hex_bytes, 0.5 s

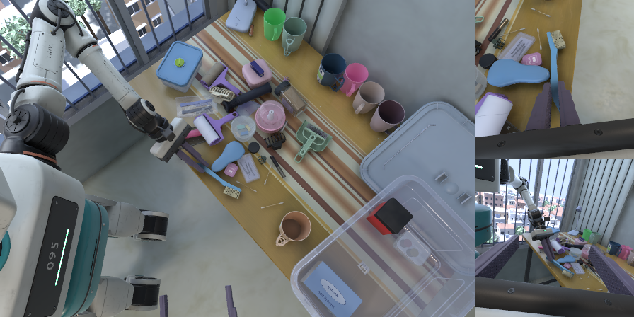R -85 722 -70, -14 7 99, 99 -5 14, 128. L -110 958 289, 58 73 -36, -53 0 -85, 13. Camera 986, 0 95 31, 100 0 0

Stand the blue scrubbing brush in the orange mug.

800800800800800800000A9C84370E800800800FFF
